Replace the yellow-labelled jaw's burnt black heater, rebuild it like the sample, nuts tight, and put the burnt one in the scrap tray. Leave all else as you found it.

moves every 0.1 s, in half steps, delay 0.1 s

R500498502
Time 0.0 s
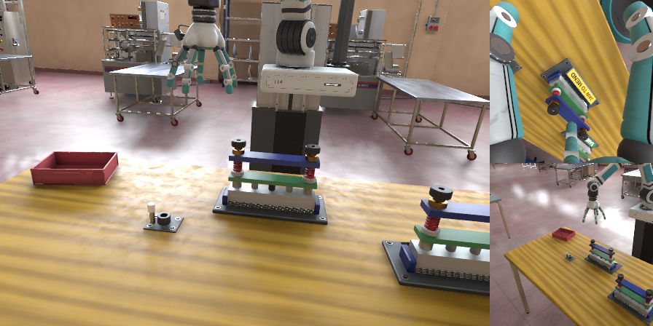C521 R474533475500600500600500494158t500410647i585472647m553573647r447573647l415472647e526419545

R504498499500504500500t500504500i496501500m498497500r502497500l504501500
R509500493500510500500t500507500i493502500m496494500r504494500l507502500
R516500486500520500500t500510500i491503500m494492500r506492500l509503500
R521502479500528500500t500510500i491503500m494492500r506492500l509503500
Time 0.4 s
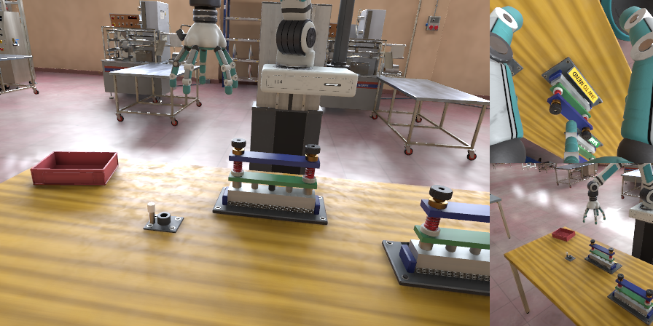C521 R475534473500600500599500488152t500416647i580474647m549568647r451568647l420474647e526419545

R524502473500532500500t500508500i490503500m494492500r506492500l510503500
R526502471500532500500t500506500i490503500m494492500r506492500l510503500
R526502473498534500500t500505500i490504500m494491500r506491500l510504500
R526502473498534500500t500506500i490504500m494491500r506491500l510504500
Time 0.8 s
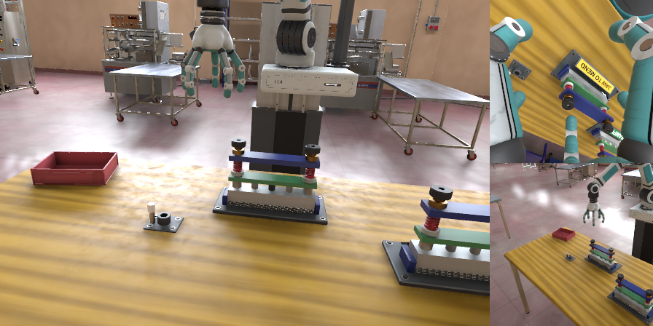C521 R481534467500600501594500465128t500426647i568478647m542558647r458558647l432478647e527420542

R526500473500534500500t500507500i490504500m494491500r506491500l510504500
R526500473500534500500t500507500i490503500m493491500r507491500l510503500
R526502473500534500500t500508500i489503500m493491500r507491500l511503500
R526502475498534500500t500508500i489503500m493491500r507491500l511503500
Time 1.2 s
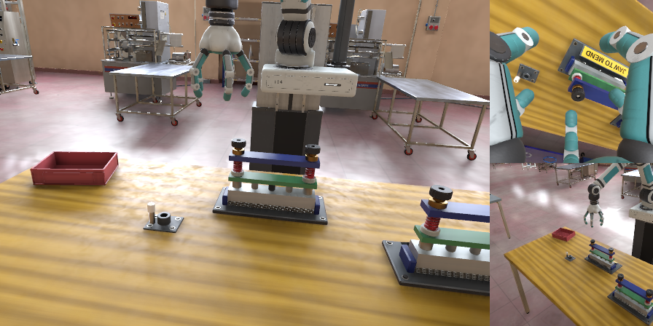C521 R486535461500600500581501442105t500435647i556482647m534547647r466547647l444482647e527420539

R526502473498532500500t500509500i489504500m493491500r507491500l511504500
R526502473500532500500t500508500i489504500m493491500r507491500l511504500
R526502473500534498500t500509500i489504500m493490500r507490500l511504500
R526500473498534500500t500510500i489504500m493490500r507490500l511504500
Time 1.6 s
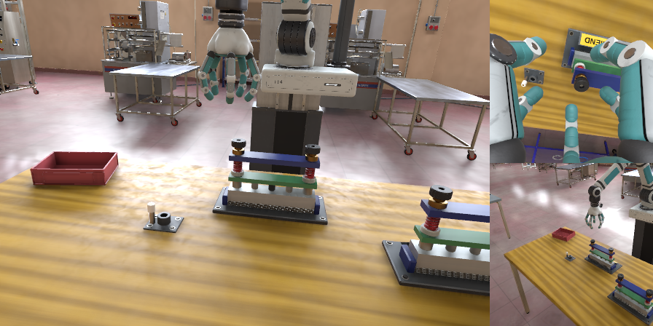C521 R492536455500600501564501423080t500445647i543486647m526536647r474536647l457486647e528422535

R526500475498534500500t500511500i489503500m493490500r507490500l511503500
R526502475500532500500t500511499i494502499m496495499r504495499l506502499
R521502479500526500500t500511499i494502499m497495499r503495499l506502499
R514500484500520500500t500511500
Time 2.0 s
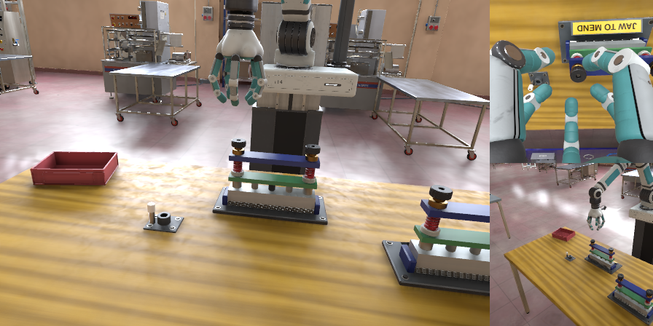C521 R498536449500600500543500410055t500459647i532490647m519527647r481527647l468490647e529423532

R507500493500512498500t500501500
Rt500508496i485505494m491488494r509488494l515505494
R500498502498500500500t500502500i499500500m499500500r501500500l501500500
Rt500503501m501502501r499502501
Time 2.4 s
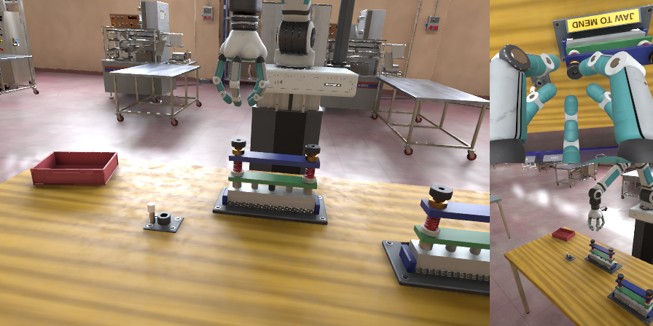C521 R499537447500600501536500407038t500468645i523493644m514519644r486519644l477493644e529424530

Rl493498503
R500500502500504500500t500504498i495502498m497495498r503495498l505502498
R498504500500510500500t500502500i502499501m501501501r499501501l498499501
R499510494500516500500l498499501
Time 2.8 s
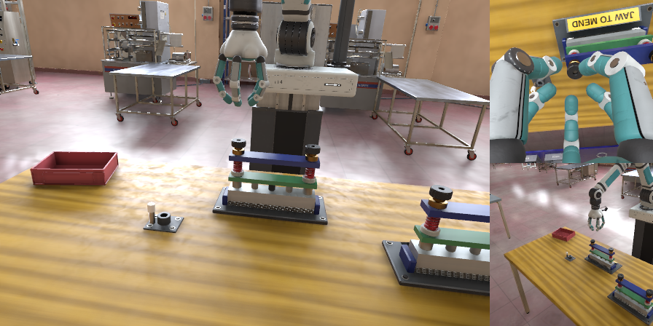C521 R499537447500600500534500406039t500470645i525492645m515521645r485521645l475492645e530424530

R499514492500524500500
R499518490500532500500
R499520490500534500500
R500520488500534500500
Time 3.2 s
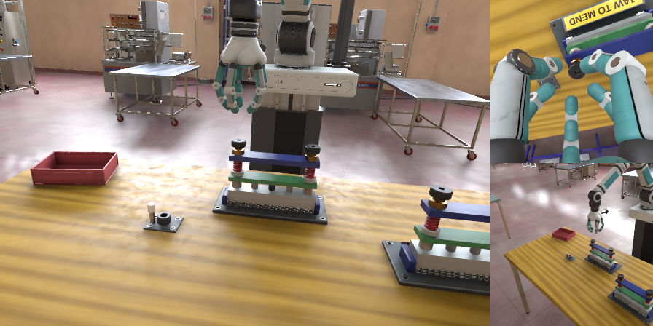C521 R499540444500600500515500401043t500470646i529491647m517524647r483524647l472491647e529425527

R498520488500534500500
R497522490498534500500
R499520490498534500500
R499520490500534500500
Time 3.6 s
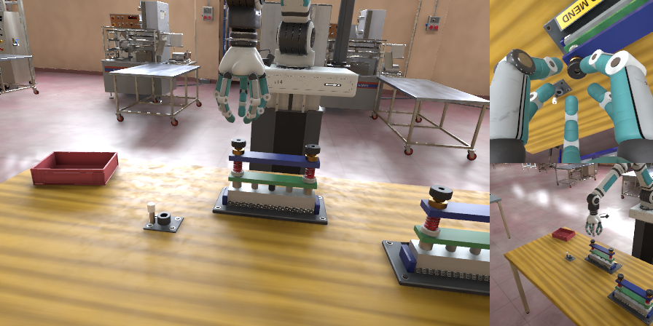C521 R499545441500600500489500401043t500470646i529491647m517524647r483524647l472491647e528428523

R499518490500532500500
R499514492500526500500
R499508494500518500500
R500504498500510500500
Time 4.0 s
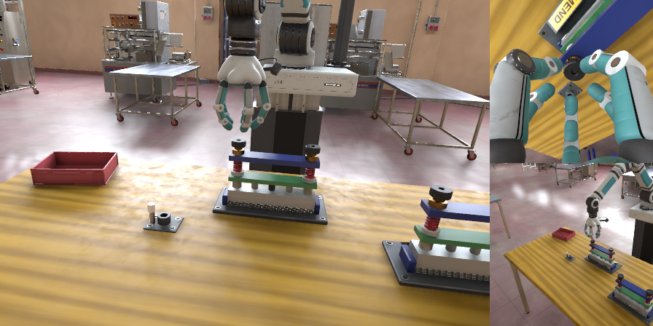C521 R499549439500600500468500405043t500470646i529491647m517524647r483524647l472491647e527430520

R500502502
hold
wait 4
R499496504
hold
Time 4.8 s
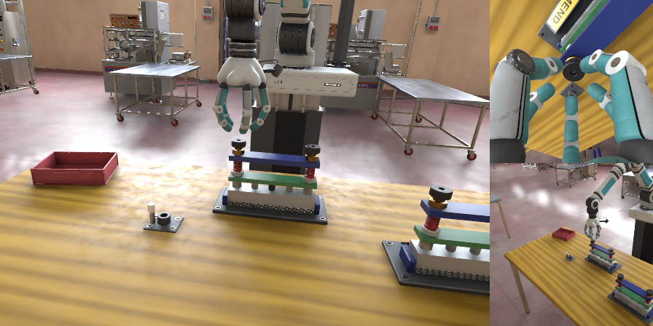C521 R499550439500600501465501406043t500470646i529491647m517524647r483524647l472491647e526431519

hold
hold
R498520498
R499542496
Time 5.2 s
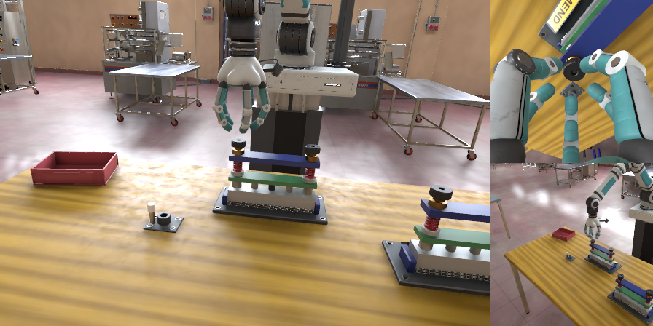C521 R499550439500600500465500406043t500470646i529491647m517524647r483524647l472491647e526431519

R499544496
R500532498
R500516500
R500504502
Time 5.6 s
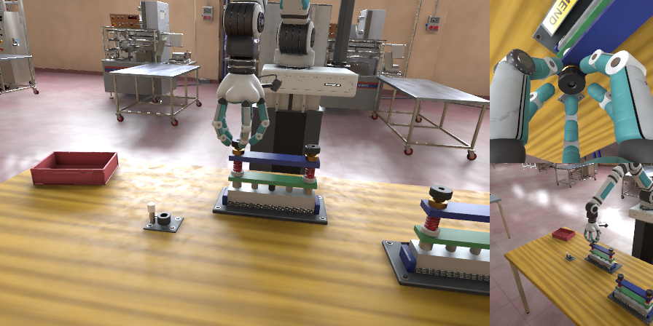C521 R499559438500600501465501406043t500470646i529491647m517524647r483524647l472491647e525434515

hold
hold
R500498500498496500500t500503500i497501500m498497500r502497500l503501500
R500500500498494500500t500505500i495502500m497496500r503496500l505502500
Ri495502500m497496500r503496500
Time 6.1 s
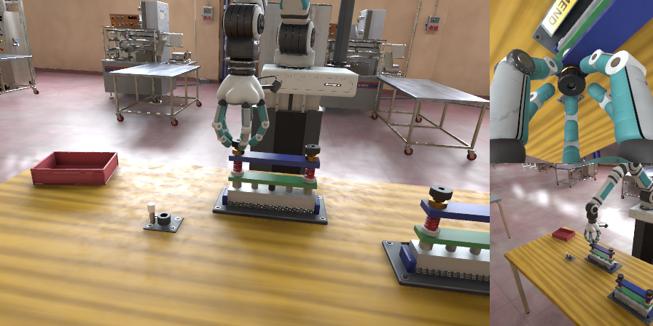C521 R499559437500600500466500406042t500471646i528491647m517524647r483524647l472491647e525435515

Rt500505500i495502500m497496500r503496500l505502500
Rt500505500i495502500m497496500r503496500l505501500
R500498502500492500500t500505500i495502500m497495500r503495500l505501500
R500498502500456500500t500499500i494502500m499499500r501499500l501500500
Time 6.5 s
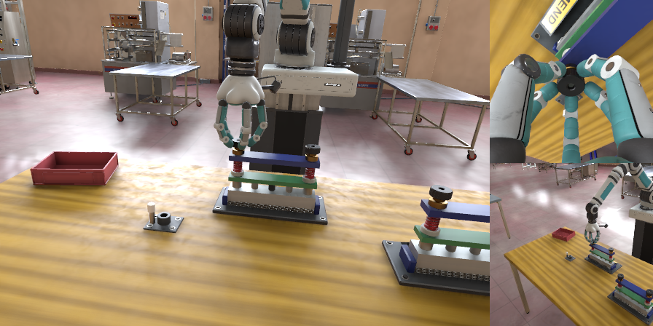C521 R499559437500600500468500405031t500477647i522493647m514519647r486519647l477493647e525435515

R500500502500418500500t500512493i483505490m489485490r511485490l517506490
R500500502500398500500t500524485i469509477m480473477r521473476l532511477
R500500502500394500500t500532478i459512464m475465464r527465463l542515464
R500498502500396500500i460512465m476466465r526466464
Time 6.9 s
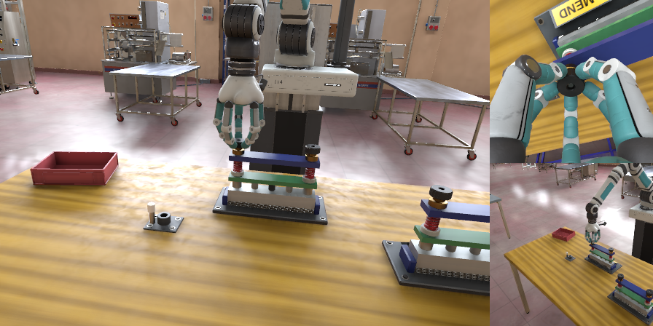C521 R499559437500600500519500402027t500478646i520494646m512517646r487517647l479492646e525435514

R498498502500396500500t500530479i461512466m476466466r526466465l540515465
R500498502500394500500r525466465
R500498502500394500500l539515466
R500498502500396500500
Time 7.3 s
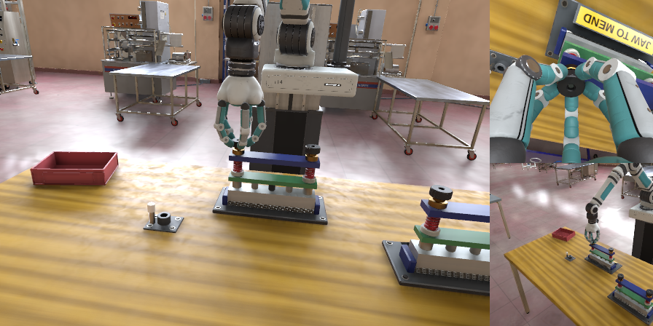C521 R499559438500600500583500444026t500479645i519494646m512517646r487517646l480493646e525435514

R500498500498396500500
R500498500498418500500
R500498502500460500500
hold
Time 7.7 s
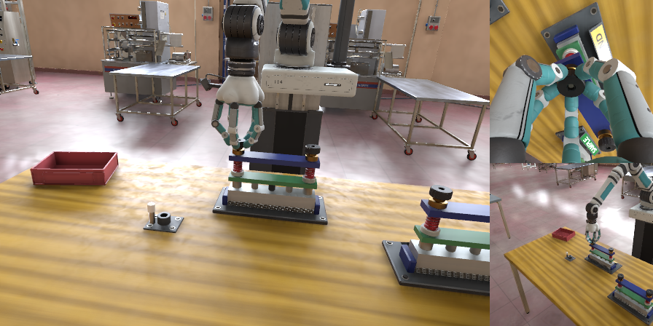C521 R499559438500600500599500513026t500479645i520494646m512517646r487517646l480493646e525435514

Rt500527481i463511469m477468469r524467468l537514469
Rt500523486i468509477m480473477r520472476l531513477
R500498500500498500500t500512494i482505490m489485490r511484490l517507490
R500498500500496500500t500501500i499500500m500499500r501500500l501500500
Rt500499500i500500499m500500499r501500500l500499500
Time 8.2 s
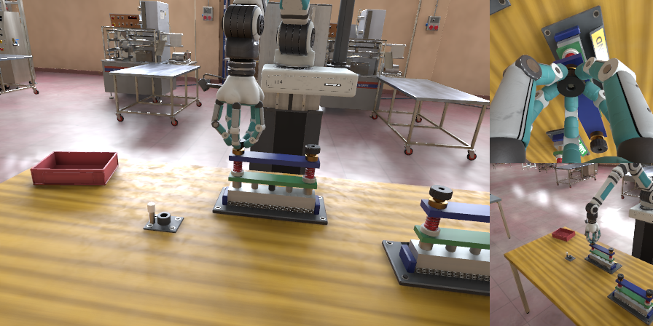C521 R499559437500600500598500518027t500479646i520494646m512517646r487518646l479493646e525435514

R500500502i500500499m500500499r500500499
Rt500500499r500500499l500500499
R500500502t500500499i500500499m500500499r499500499l499500499
Rt500496500i504499500m502503500r497504500l495499500
Rt500490500i510497500m505508500r494508500l490498500
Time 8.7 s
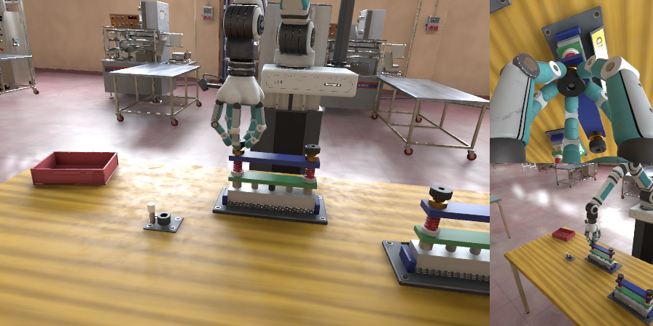C521 R499559437500600500598500519032t500476646i523493646m514519646r486520646l477492646e525435514

R501498496t500488500i511496500m506510500r494508500l490497500
R502496486500502500500t500493500i507497500m504506500r496505500l494498500
R494494483500504500500
R477496491t500501501m501500501
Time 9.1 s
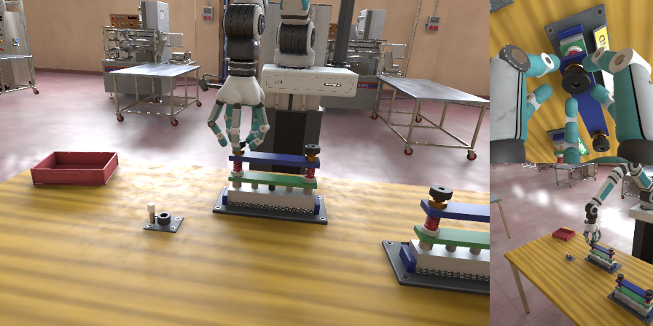C521 R499559435500600500598500518052t500465646i532490646m520527646r480527646l468490646e525435513

R466498509
R465498536m500498500
R485500548m499494499
R519500551
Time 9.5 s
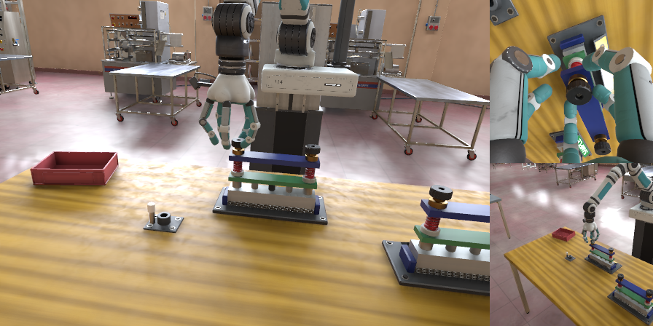C521 R493558438500600500599500517057t500466647i533489646m520529647r473530648l468489646e523436514

R545502537m500499500r509495499
R557500510r510494498
R555502479r504498499l504505499
R536502457r501500500l508511498
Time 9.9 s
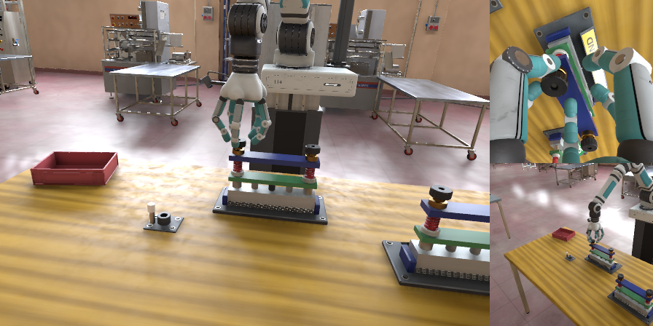C521 R502558442500600499599500516051t500466647i533489646m520527647r480526646l461482648e526431518

R506500444
R481504447t500509498l501502500
R456502470t500507498i499500500
R440500496t500502499i491499499
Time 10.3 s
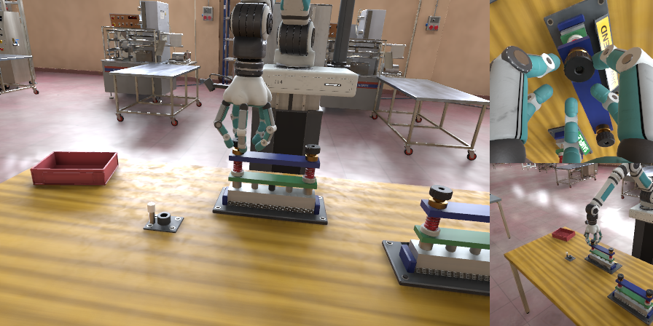C521 R502559432500600501599500517051t500466647i544494647m520527647r480527647l468490646e526437512

R446500525t500499500i485496499
R465500552i493498499l500499500
R490500561i498499500m501487498
R523500556i501500500m499490498
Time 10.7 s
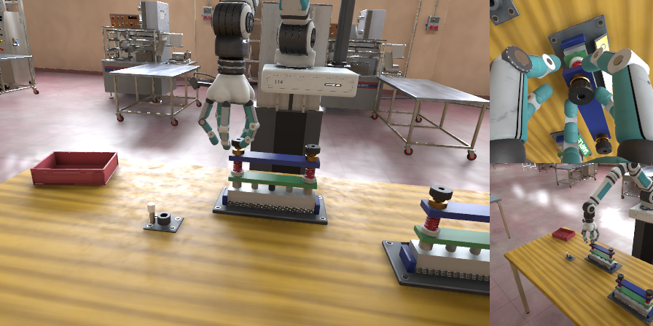C521 R493558438500600500599500517057t500466646i531489646m521531647r474529648l468490646e522436514

R547502541m499497499r508496498
R557500512m500501500r510494498
R553502479r505499499l504505499
R538502457r502501500l508511498
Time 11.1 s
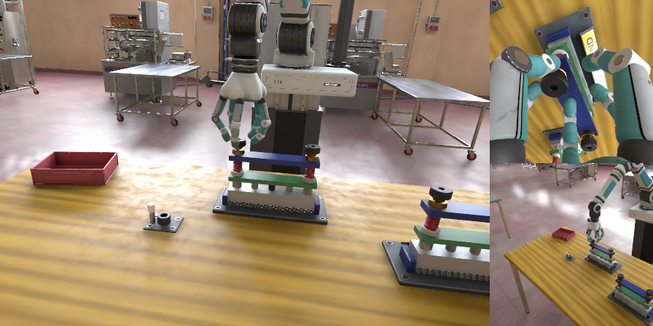C521 R502558442500600500599500516051t500466646i532490646m520527646r479526646l462482648e526431518

R508500445
R479504449t500509498l502502499
R456502470t500508498l500499500
R440500496t500502499i492499499
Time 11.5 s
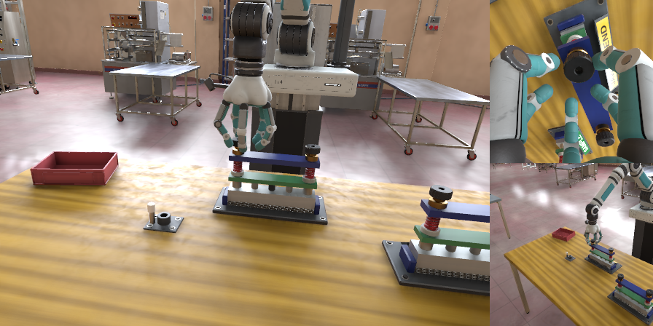C521 R502558432500600501599500516052t500466647i543494648m520528646r481527646l469490646e526436512

R446500523t500499500i487499498
R465500550i493498499
R489500563i498497500m499489499
R522500558m500489498
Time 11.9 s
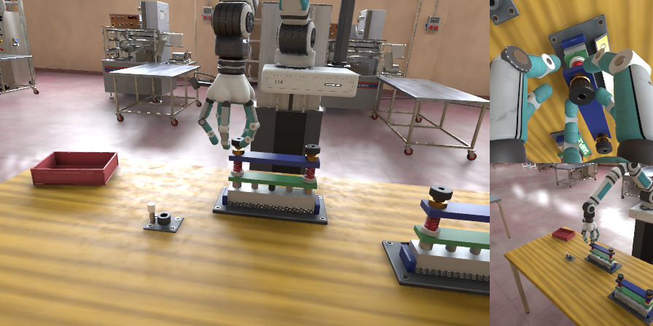C521 R493558438500600500599500517057t500466646i531491646m520532647r475529647l469489646e523436514

R547502541m500496499r508496498
R557500510i501500500m501499500r510494498
R553502479r504499499l504505499
R538502457r502501500l508509498
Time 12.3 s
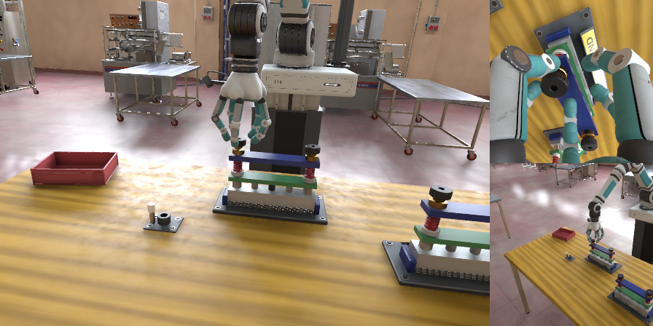C521 R502558442500600500599500516051t500466646i532489646m520527646r479526646l462481648e526431518

R508500445l506508498
R479502449t500510498l501503499
R459500474t500508499r499500501l499501501
R451500505t500502500i492499499l499499501
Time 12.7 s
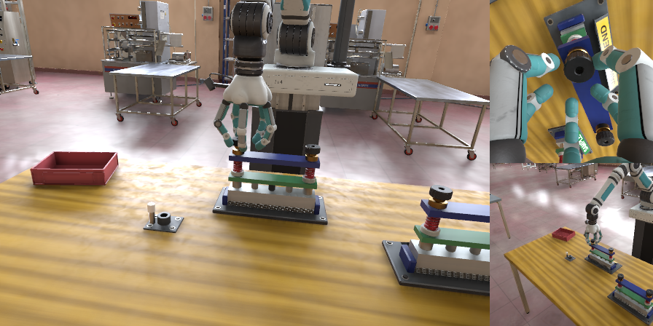C521 R502558432500600501599500516051t500466646i543494648m520527646r481527646l469490646e526436512

R461500519t500499500i487498498
R480500515i492498499
Rt500499500i497498500
Ri500498500m500492499
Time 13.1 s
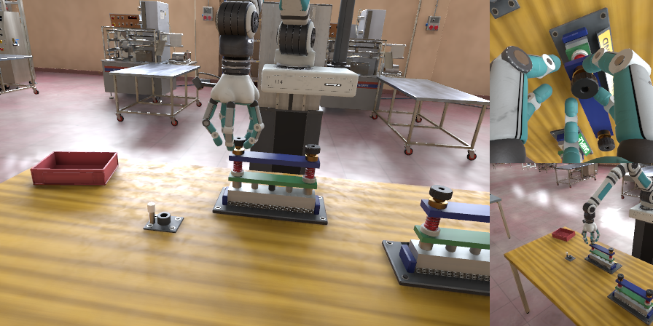C521 R496558434500600501599499517055t500466646i531490646m520534647r480527647l468490647e523437512

Rm500491499
Ri501500500m500490499
R490500511m500488499
R480500530m499488498
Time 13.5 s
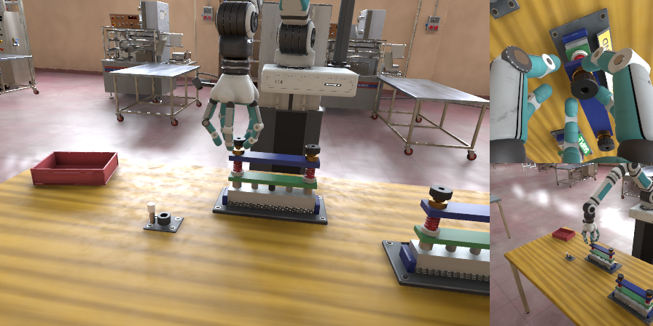C521 R496558435500600501599499517055t500466646i532489646m521533647r480527647l468490647e523437512

R484500544m498488498
R511500550m498492498
R540500544m499502500r508496498
R556500518m500506501r510494497
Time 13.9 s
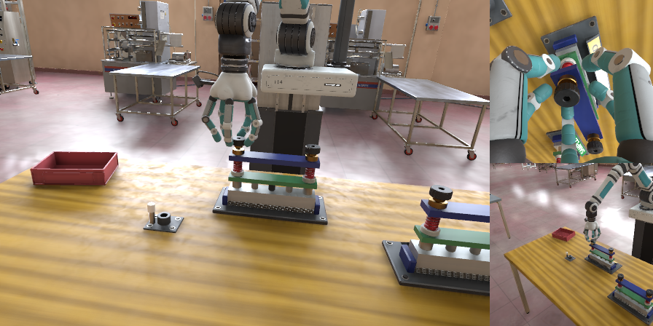C521 R496558442500600500599500517053t500466646i532490646m520521646r473530648l467489647e524433517

R557500486r506498498
R540502459r502500500l508511498
R512500445r500501500l508507497
R485502447t500509498l502502499
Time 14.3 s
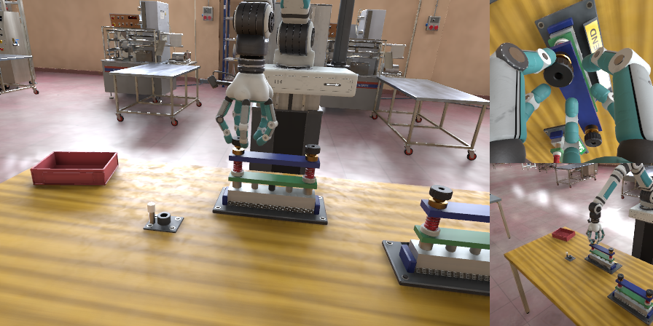C521 R504558437499600500599501516056t500459648i532490646m520527647r481527646l467490647e527433516

R460500468t500508498r499500500l500499500
R446498495t500502500i494498500
R449500519i488498498
R468500544i492499498l499500500
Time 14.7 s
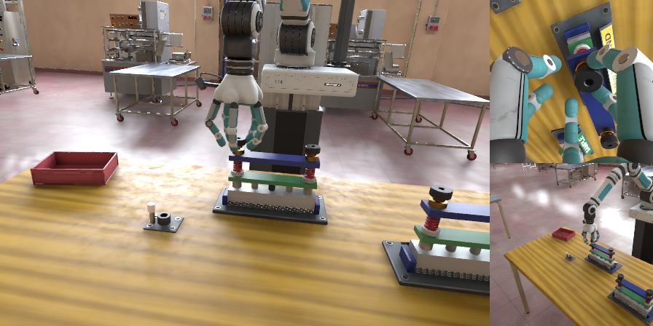C521 R497558433500600501599500517054t500467646i536490647m520533647r480527646l469490646e524438511

R487500553t500499500i497499499m499492498l499500500
R515500549i500499500m498493498
R537500537m499498500
R547498511r507496499
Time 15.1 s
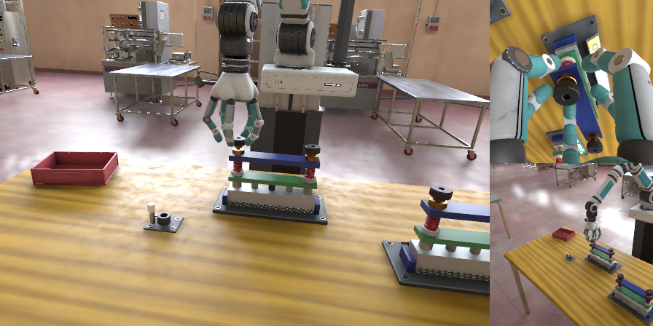C521 R497558442500600500599500517054t500466647i531490646m520527646r476530647l467489647e524433517

R546500486r503498500
R533500466m500501500r501500500l506506499
R510498455l505503499
R486500456t500507499l502500500
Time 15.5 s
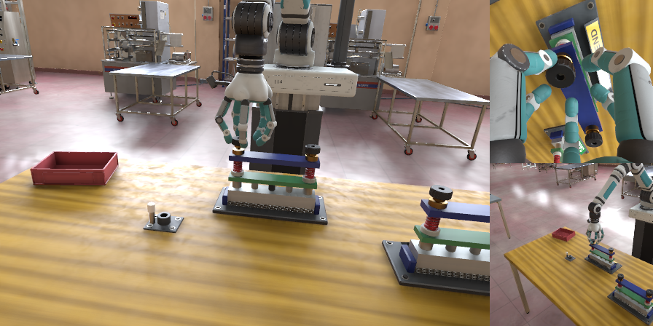C521 R504558437500600500599500517055t500461648i532490646m520527647r481527647l467490647e527433516

R464500471t500506499l500499500
R450498493t500502499i495498500
R453500516i491499499
R468498540t500499500i495500499
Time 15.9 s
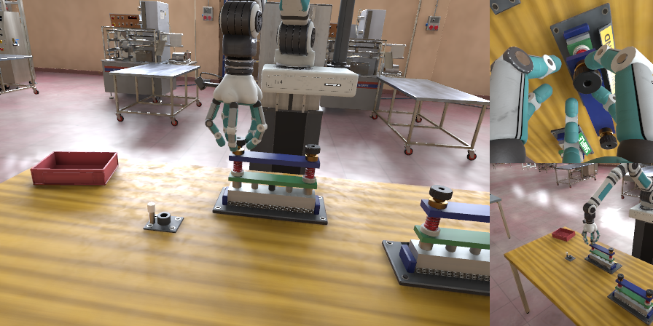C521 R497558433500600501599500517054t500467646i534489647m519533647r480527646l468490647e524437512

R487498551i499500500m499492499
R516498547m499493499
R536500535m500498500
R547498511r506495499
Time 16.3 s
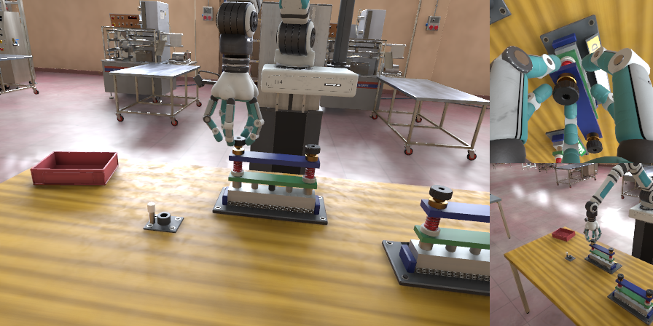C521 R497558442500600500599500517054t500467646i532489647m520527647r478530647l467489647e524433517

R548500486r502498499
R533502466r500499500l506506498
R508500455
R486500456l501501500
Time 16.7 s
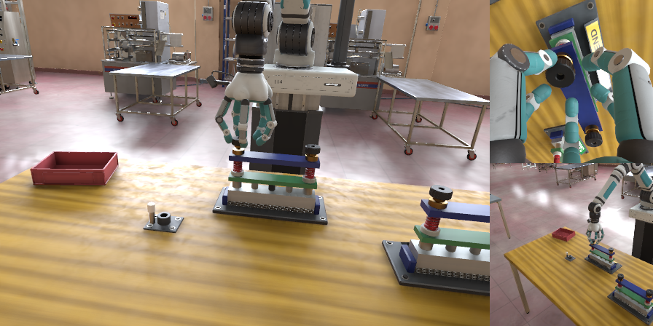C521 R503558437499600500599500517055t500460648i532489647m520527647r481527646l467490646e527433516

R466500471t500506498
R451498491t500502500
R451498515i491499498l500499500
R468498540t500499501
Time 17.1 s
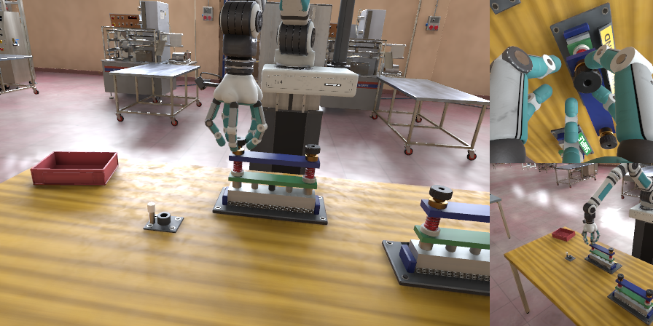C521 R497558433500600501599500517054t500467646i534489647m520533648r480527647l468490647e524437512

R487498551t500499500i499500499m499492498
R516498547m498493498
R535500537i501500500m499498499r506498499
R547500511r507496498
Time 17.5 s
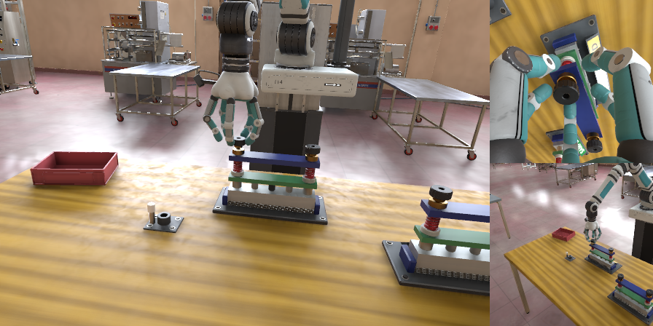C521 R497558442500600500599500517054t500466647i532489646m520526646r477530648l467489647e524433517

R548500486m500501500r503498499
R533500466r500499500l506506499
R508498455l505504499
R484500455t500507498r499500500l501501499
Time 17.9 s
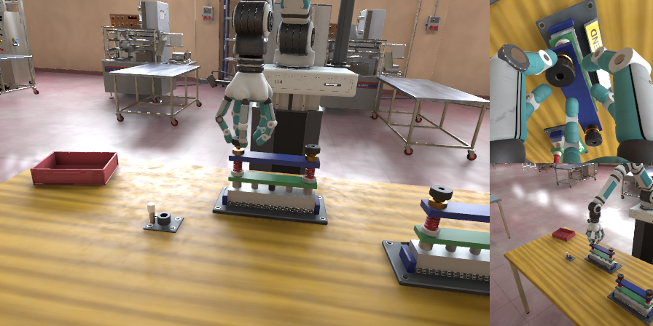C521 R503557437500600500599500517055t500461648i532489646m520527646r481527647l467489647e527433516

R471500476
R474498511i495499500l499499500
R487500535t500500501i491499499
R494498527i495500499
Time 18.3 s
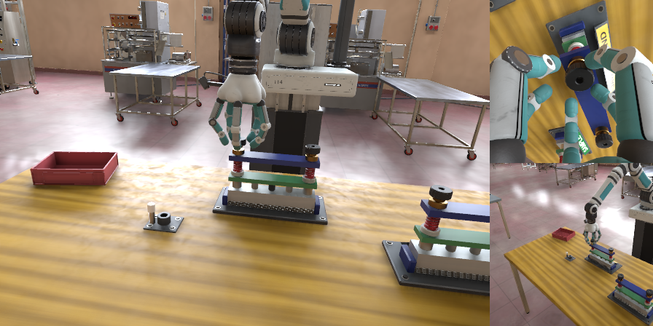C521 R499558435500600501599500517051t500467646i534489647m520527646r480527646l468490646e525436513

R499496510t500499500i499500499
Ri501501500
hold
R500500502500498500500t500503500i498501500m499499500r501498500l502501500
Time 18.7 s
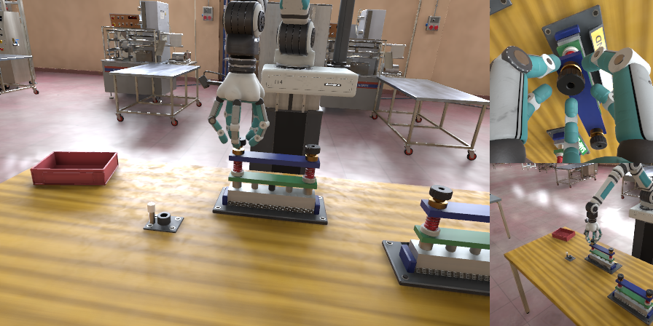C521 R499558437500600500599500517052t500466646i532490646m520527646r480527646l468489646e525434515

R498500502500496500500t500504500i496501500m497497500r503496500l504501500
R498502502500494500500t500504500i496501500
Rt500505500i496501500m498497500r503496500l504501500
Rt500504500i496501500m498497500r503496500l504501500
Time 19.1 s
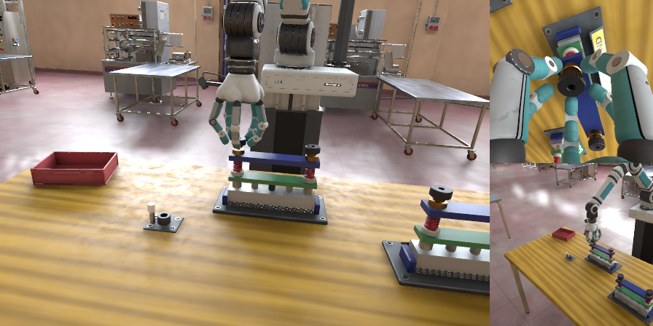C521 R499558437500600501598500520044t500470646i529491646m518525646r482524646l471490646e525434515

Rt500504500i496501500m498497500r503496500l504502500
Rt500505500i496501500m498497500r503496500l504502500
Ri496502500m498497500r503496500l504502500
R500498502498484500500t500505500i496502500m498497500r503496500l504501500
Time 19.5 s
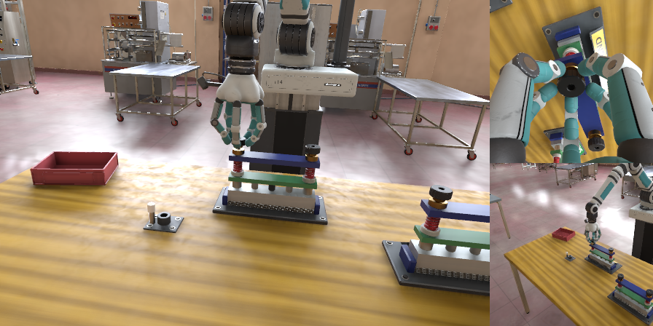C521 R499558437500600500598500520034t500476646i524492646m515521646r486520647l475492646e525434515

R500498502498444500500t500499500i496502500m498497500r501500500l505501500
R500498502500412500500t500499500i499500500m497497500r500500499l505501500
R500498502500398500500t500502499i498500499m500499499r502497498l501500499
R500498502500406500500t500509497i490503495m495493496r507490495l509503495
